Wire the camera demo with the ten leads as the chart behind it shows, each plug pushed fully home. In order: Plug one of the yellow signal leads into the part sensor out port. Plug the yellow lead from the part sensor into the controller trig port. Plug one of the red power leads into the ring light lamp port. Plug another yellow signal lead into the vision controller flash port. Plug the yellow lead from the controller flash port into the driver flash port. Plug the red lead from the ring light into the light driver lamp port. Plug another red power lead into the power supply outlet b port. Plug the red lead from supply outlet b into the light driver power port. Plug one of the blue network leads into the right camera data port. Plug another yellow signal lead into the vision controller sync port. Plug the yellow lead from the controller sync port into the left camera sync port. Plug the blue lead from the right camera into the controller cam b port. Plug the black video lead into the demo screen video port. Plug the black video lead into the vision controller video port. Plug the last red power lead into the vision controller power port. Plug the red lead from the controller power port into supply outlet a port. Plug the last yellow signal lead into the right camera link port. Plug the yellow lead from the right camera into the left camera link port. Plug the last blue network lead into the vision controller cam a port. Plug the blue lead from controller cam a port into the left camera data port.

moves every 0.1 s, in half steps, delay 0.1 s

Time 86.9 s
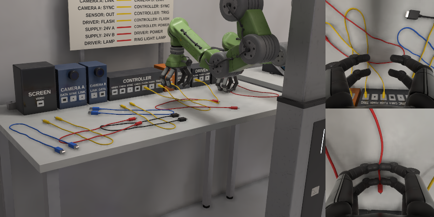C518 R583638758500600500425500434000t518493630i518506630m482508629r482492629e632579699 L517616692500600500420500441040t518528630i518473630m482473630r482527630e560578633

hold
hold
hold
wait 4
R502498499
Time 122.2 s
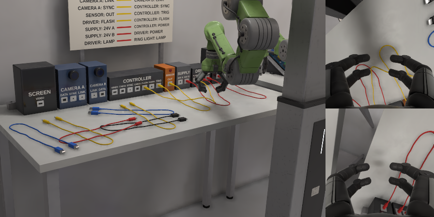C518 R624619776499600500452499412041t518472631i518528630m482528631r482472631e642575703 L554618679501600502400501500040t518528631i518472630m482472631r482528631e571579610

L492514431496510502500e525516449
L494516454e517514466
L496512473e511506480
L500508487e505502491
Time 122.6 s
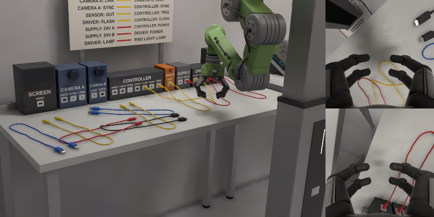C518 R625618776499600500452499412041t518472631i518528630m482528631r482472631e642575703 L552620667500600501400500506040t518528631i518472630m482472631r482528631e577580598

Le500500500
hold
hold
hold
hold
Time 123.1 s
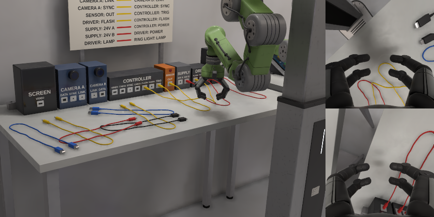C518 R624619776499600500452499412041t518472631i518528630m482528631r482472631e642575703 L552621666500600500400500506040t518528631i518472630m482472631r482528631e577581597

L500500500
hold
hold
L501500497
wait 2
B500505500
B500513500
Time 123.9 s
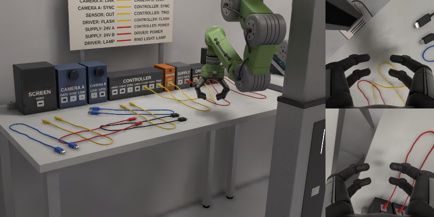C518 R624619776499600500452499412041t518472631i518528630m482528631r482472631e642575703 L552621666500600500400500506040t518528631i518472630m482472631r482528631e577581597

B501522500
R494496492502500499500 B501531500
B501539500
R496498495 B501546500
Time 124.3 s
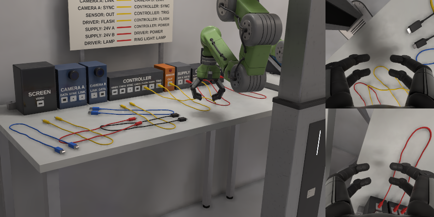C518 R618619771499600500452499412041t518472631i518528630m482528631r482472631e635575698 L546621661499600500400499506040t518528631i518472630m482472631r482528631e570581591

B501553500
B501558500
L499500498 B501561500
B502563500
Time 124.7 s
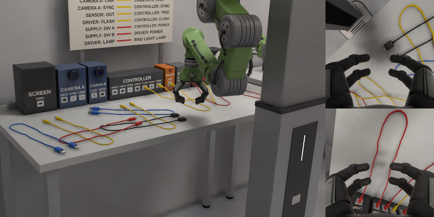C518 R599619758499600500452500412041t518472631i518528630m482528631r482472631e616576685 L527621648499600500400499506040t518528631i518472630m482472631r482528631e552581578

B502565500
R499498498 B502566500
B501564500
B501561500
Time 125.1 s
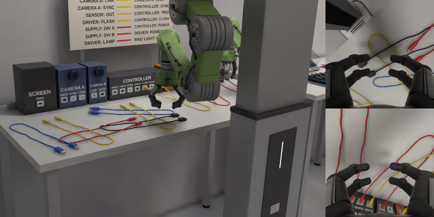C518 R576619741499600500452500412041t518472631i518528630m482528631r482472631e593576669 L503621631500600500400500506040t518528631i518472630m482472631r482528631e528581562

B501557500
B502552500
B501546500
B501539500
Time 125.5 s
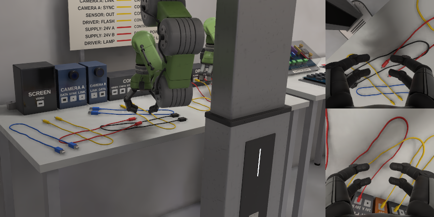C518 R555618726500600500452500412041t518472631i518528630m482528631r482472631e573576654 L482621616500600500400500506040t518528631i518472630m482472631r482528631e508581548

B501531500
B501522500
B500513500
hold
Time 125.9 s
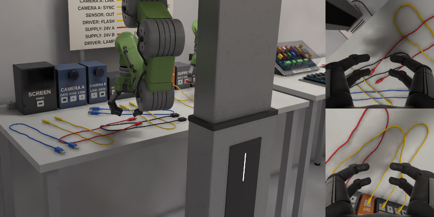C518 R543618718500600500452500412041t518472631i518528630m482528631r482472631e561576646 L470621608500600500400500506040t518528631i518472630m482472631r482528631e496581539

hold
hold
hold
hold
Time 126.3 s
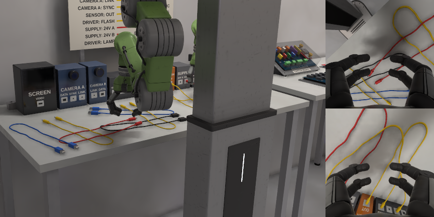C518 R543619718499600500452500412041t518472631i518528630m482528631r482472631e560576645 L471621608500600500400500506040t518528631i518472630m482472631r482528631e495581539

hold
hold
hold
hold
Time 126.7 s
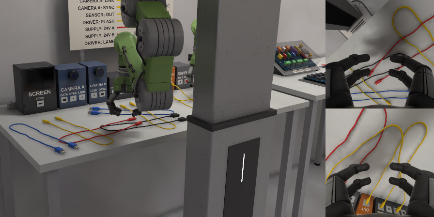C518 R542619718499600500452500412041t518472631i518528630m482528631r482472631e560576645 L470621608500600500400500506040t518528631i518472630m482472631r482528631e495581539

L505502506500510500500
L507506515500522500500
L510512526500536500500
L512516536500550500500
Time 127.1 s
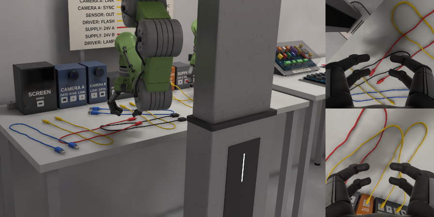C518 R543619718499600500452500412041t518472631i518528630m482528631r482472631e560576645 L471622610500600500401500514040t518528631i518472630m482472631r482528631e494581540

L515518542502556499500
L515516542502554499500
L512512532500542500500
L509508520502528499500
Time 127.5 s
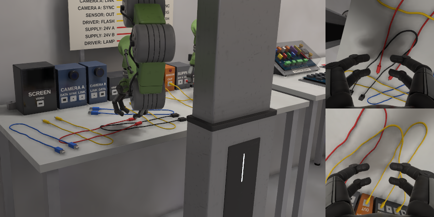C518 R543619718499600500452500412041t518472631i518528630m482528631r482472631e560576645 L474626619500600500414500551040t518528631i518472630m482472631r482528631e490583546

L506504508502514499500
hold
L499498498
hold
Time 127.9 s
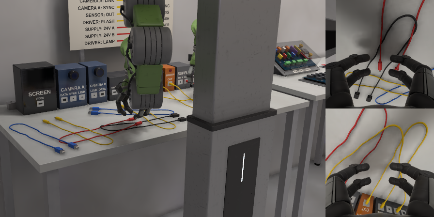C518 R543619718499600500452500412041t518472631i518528630m482528631r482472631e560576645 L475627622500600500422500562040t518528631i518472630m482472631r482528631e489583548

Lt500498500i500503500m500503500r500497500
L503504501495500504500t500495500i500505500m500505500r500495500
L503510503489500509500i500505500m500505500r500495500
L504516505483500515500i500505500m500505500r500495500
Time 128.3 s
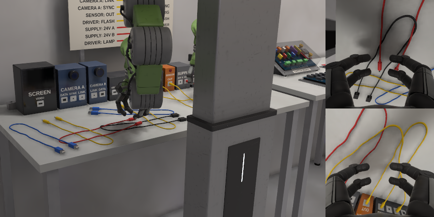C518 R543619718499600500452500412041t518472631i518528630m482528631r482472631e560576645 L475627622499600498421500562036t518526631i518474630m482474631r482526631e489583549

L505520506478500519500t500498500i500505500m500505500r500495500
L504520505480500518500t500498500i500505500m500505500r500495500
L504520505483500515500t500497500i500505500m500505500r500495500
L503522501491500509500t500496500i500505500m500505500r500495500
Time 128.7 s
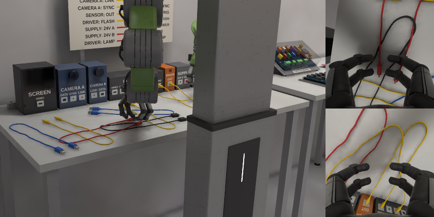C518 R543619718499600500452500412041t518472631i518528630m482528631r482472631e560576645 L476631623487598483421500562026t518522631i518480630m482480631r482520631e486581557

L502522499497500503500t500496500i500505500m500505500r500495500
L501516497t500496500i500505500m500505500r500495500
L501510497t500496500i500505500m500505500r500495500
Lt500496500i500505500m500505500r500495500
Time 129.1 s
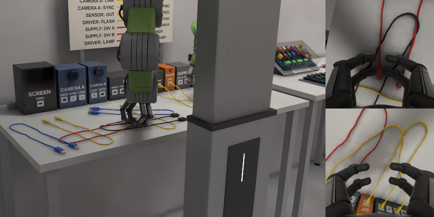C518 R543619718499600500452500412041t518472631i518528630m482528631r482472631e560576645 L476636623482596478421500562015t518518631i518486630m482486631r482514631e486582560

Lt500496500i500505500m500500499r500500499
Lt500496500i500505500m500500499r500501500
Lt500495500i500505500
Lt500495500i500505500
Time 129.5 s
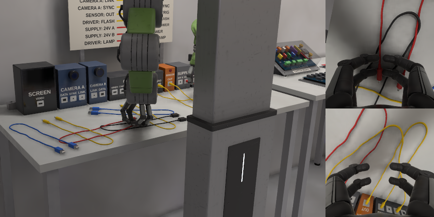C518 R543619718499600500452500412041t518472631i518528630m482528631r482472631e560576645 L476636623483596479421499562004t518512631i518492631m482487631r482513631e486583560

Lt500495500i500505500
Lt500495500i500505500
Lt500495499
Lt500494499
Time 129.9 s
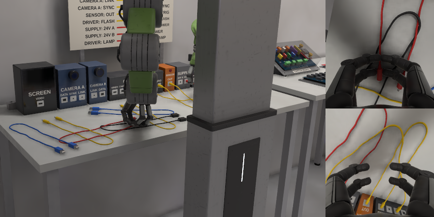C518 R543619718499600500452500412041t518472631i518528630m482528631r482472631e560576645 L476636623483596479421499562000t518508632i518495632m482487631r482514631e486583560

Lt500494498
Lt500493498
Lt500497497i500507496m500503499r500496499
L501494497t500493494i500512492m500508496r500491496
L501484497t500490491i500518487m500514492r500486492
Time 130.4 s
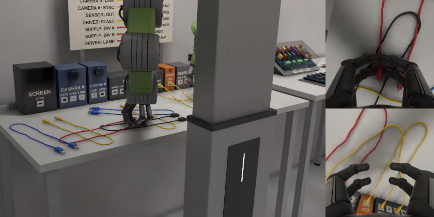C518 R543619718499600500452500412041t518472631i518528630m482528631r482472631e560576645 L476636623483596479421499562000t518506633i518494634m482487631r482513631e486583560

L499468498t500488491i500520486m500516491r500484491
L499456498r500485491
L501458497
L501468497t501490493i500517489m500513493r500488493
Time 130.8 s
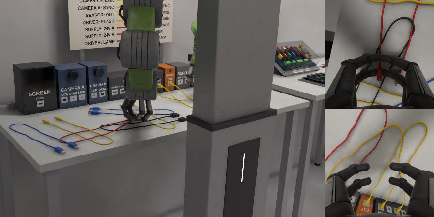C518 R543619718499600500452500412041t518472631i518528630m482528631r482472631e560576645 L476630623483596479421499562000t518506632i518495632m482489630r482511630e486579560

L499484498t501495496i500510494m500507497r500494497
L500494500t500498497i500506496m500503499r500497499
Li500505496r500497499
Lt500498497
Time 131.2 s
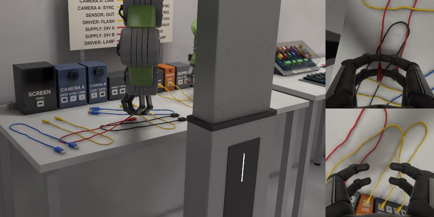C518 R543619718499600500452500412041t518472631i518528630m482528631r482472631e560576645 L476626623483596479421499562000t519507632i518496632m482488630r482512631e486576560

L499500498i500504497
L489496505502496499500
L474490514505490496500
L454482530508480494500t500498498
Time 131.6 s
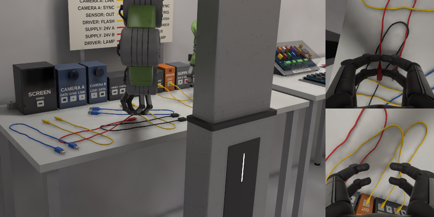C518 R543619718499600500452500412041t518472631i518528630m482528631r482472631e560576645 L475626624483596479421499561000t519508631i518496631m482488631r482512631e486576561

L438476542512474492500
L427472551515470493500i500503497
L420470552515468495500
L418472546515464495500i500503498
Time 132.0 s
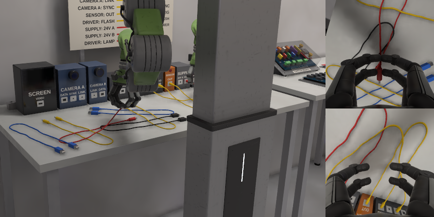C518 R543619718499600500452500412041t518472631i518528630m482528631r482472631e560576645 L462621633492598484411500545000t519508630i518496631m482488631r482512631e485575569

L418476538514462496500t500498499
L413480520509456500500
L407486508505452502500t500499499i500503498
L403490500503450501500
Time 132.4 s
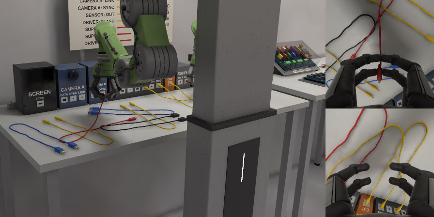C518 R543619718499600500452500412041t518472631i518528630m482528631r482472631e560576645 L444616641499600491402500517000t519508630i518495630m482488631r482512631e478575580

L403490496501448502500e451486533
Re500500500 L404494493501448502500e453478526
L405496489501448502500
L409504478501452502500
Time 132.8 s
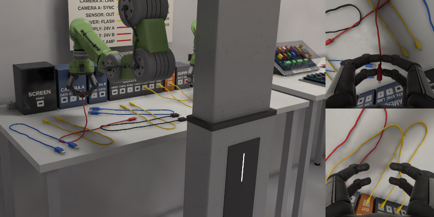C518 R543619718499600500452500412041t518472631i518528630m482528631r482472631e560575645 L423614641502600492402501479000t519508630i518496630m482488631r482512631e468572587

L411510468500456504500
L413516459499460503500
L415520453498462501500i500502498
L418526452497462499500
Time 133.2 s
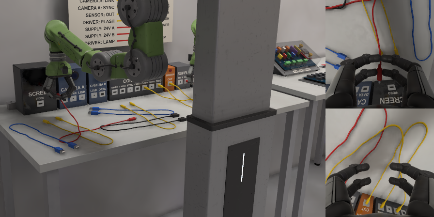C518 R543619718499600500452500412041t518472631i518528630m482528631r482472631e560576645 L403617635505600493415500448000t519508630i518496630m482488631r482512631e456572590

L426532453494464496500i500502499
L444538460490470493500
L462544469491478495500
L481548482495488498500
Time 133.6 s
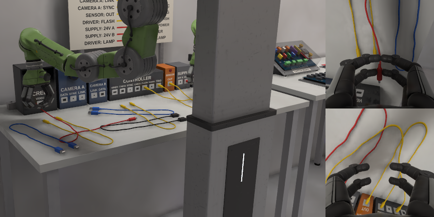C518 R543619718499600500452500412041t518472631i518528630m482528631r482472631e560576645 L387624625511599490431500427000t519508630i518495630m482488631r482512631e444573591

L495548494
L504540498
L504530498
L502518499
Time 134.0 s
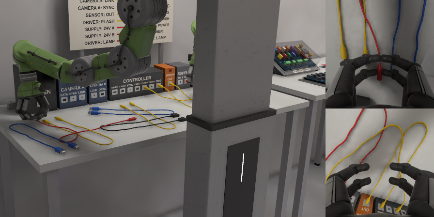C518 R543619718499600500452500412041t518472631i518528630m482528631r482472631e560576645 L384634623513598488435499424000t519508630i518495630m482488631r482512631e442577591

L502508499
hold
L502500499
hold
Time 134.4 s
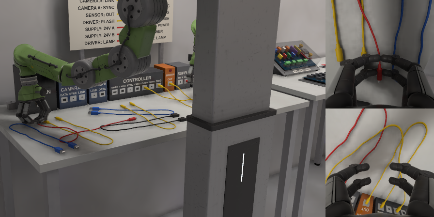C518 R543619718499600500452500412041t518472631i518528630m482528631r482472631e560576645 L384637623513598488435499424000t519508630i518495630m482488631r482512631e442579590

hold
hold
hold
hold
L504498498
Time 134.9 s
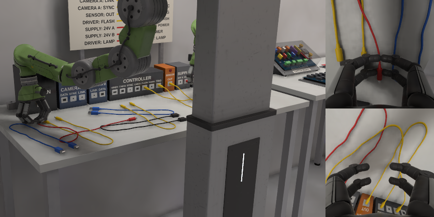C518 R543619718499600500452500412041t518472631i518528630m482528631r482472631e560576645 L384637623513598488435499424000t519508630i518495630m482488631r482512631e442579590

hold
hold
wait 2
Lt500501499i500500499m500502498r500498498
Lt500510501i500489501m500495499r500505499
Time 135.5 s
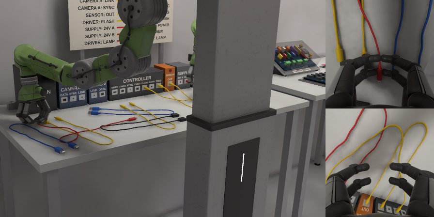C518 R543619718499600500452500412041t518472631i518528630m482528631r482472631e560576645 L384637623513598488435499424000t519508630i518495630m482488631r482512631e442579590

Lt500520501i500476501m500487500r500513500
Lt500521501i500475501m500485501r500515501
Lt500513500i500484500
Lt500504500r500505500
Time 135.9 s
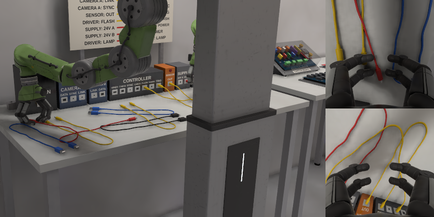C518 R543619718499600500452500412041t518472631i518528630m482528631r482472631e560576645 L384637623513598488435499424034t519526631i518476631m482478631r482523631e442579590

Li500499500m500498500
Lt500498500
hold
L502496499i500501500
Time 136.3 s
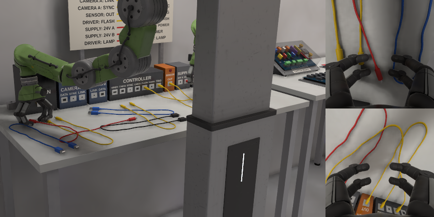C518 R543619718499600500452500412041t518472631i518528630m482528631r482472631e560576645 L384637623513598488435499424044t519530631i518470631m482472631r482528631e442579590

L502494499
L503490497
L503482497t500499500
L503472497i500501500
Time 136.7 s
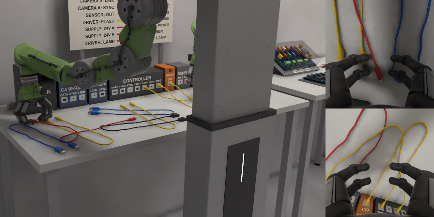C518 R543619718499600500452500412041t518472631i518528630m482528631r482472631e560576645 L384635623513598488435499424042t519529631i518471631m482472631r482528631e442578590

L505464497
L507456497
L516454501500508500500
L534462506502520499500
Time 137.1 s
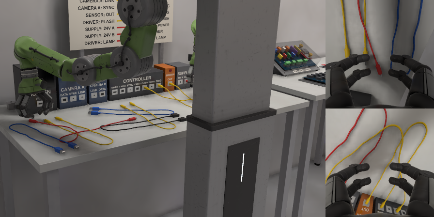C518 R543619718499600500452500412041t518472631i518528630m482528631r482472631e560576645 L385628622512599488435499424041t519528631i518472631m482472631r482528631e443575590

L555476514503534501500
L574490521503548503500
L587496526503556503500
L591498526504560500500
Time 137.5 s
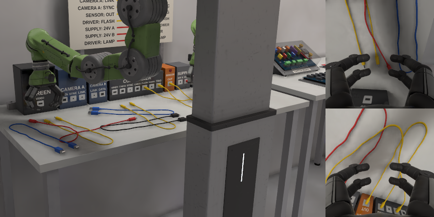C518 R543619718500600500452500412041t518472631i518528630m482528631r482472631e560576645 L396623626508599488419499442041t519528631i518472631m482472631r482528631e452574588

L591500526504560500500
L591502526504560500500
L591502526506560499500
L591502526505560497500
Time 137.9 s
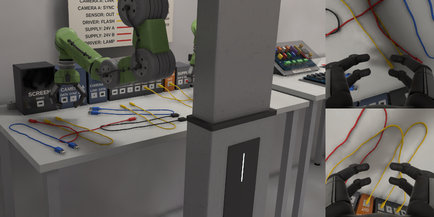C518 R543619718499600500452500412041t518472631i518528630m482528631r482472631e560576645 L415622632500599489401499483041t519528631i518472631m482472631r482528631e467577584

L591502526505560497500
L590500525505560497500
Re500502500 L591500516507560497500e536492468
L590502505506560495500
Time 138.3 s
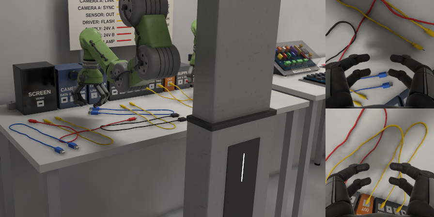C518 R543619718499600500452500412041t518472631i518528630m482528631r482472631e560576645 L435623638497600494404499529041t519528631i518472631m482472631r482528631e477578578

L588502490505560496500
L586504476504558494500
L578506473504546494500
L564512482503532497500
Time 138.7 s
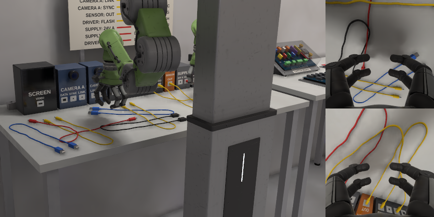C518 R543619718499600500452500412041t518472631i518528630m482528631r482472631e560576645 L454623637498600499427499568041t519528631i518472631m482472631r482528631e485577568

L548516489501518497500
L530514497
L517510499
hold
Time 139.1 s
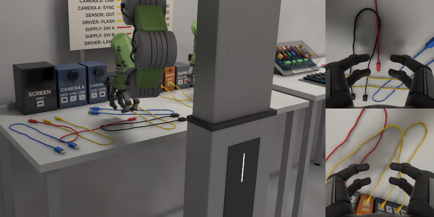C518 R543619718499600500452500412041t518472631i518528630m482528631r482472631e560576645 L465626635499600500438499579041t519528631i518472631m482472631r482528631e487579562

hold
hold
hold
hold
L499500498
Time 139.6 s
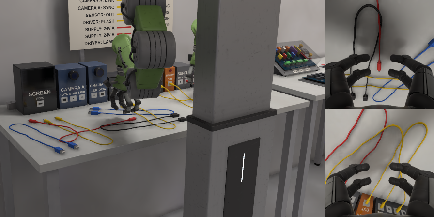C518 R543619718499600500452500412041t518472631i518528630m482528631r482472631e560576645 L466627635500600500438500579041t519528631i518472631m482472631r482528631e487579562

hold
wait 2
L502504499497500503500t500495500i500505500m500505500r500495500
L505510502492500510500
L508516503488500517500i500505500m500505500r500495500
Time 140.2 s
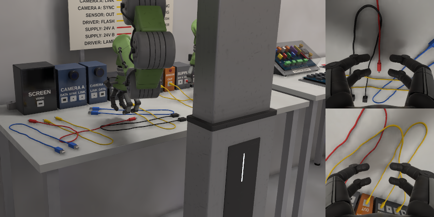C518 R543619718499600500452500412041t518472631i518528630m482528631r482472631e560576645 L466627635498600499438500579036t519526631i518474631m482474631r482526631e487579562

L509520505485498520500t500498500i500505500m500505500r500495500
L511524504484498518500t500498500i500505500m500505500r500495500
L509524505487500515500t500497500i500505500m500505500r500495500
L504522500t500496500i500505500m500505500r500495500
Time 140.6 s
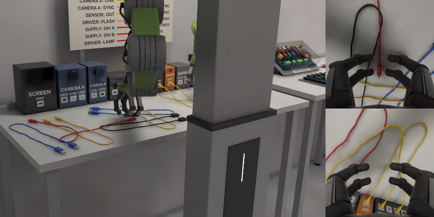C518 R543619718499600500452500412041t518472631i518528630m482528631r482472631e560576645 L468632636484598487437500578026t519522631i518480631m482480631r482519631e486579567

L501520497499500503500t500496500i500505500m500505500r500495500
L501516497t500496500i500505500m500505500r500495500
L501510497t500496500i500505500m500505500r500495500
Lt500496500i500505500m500505500r500495500
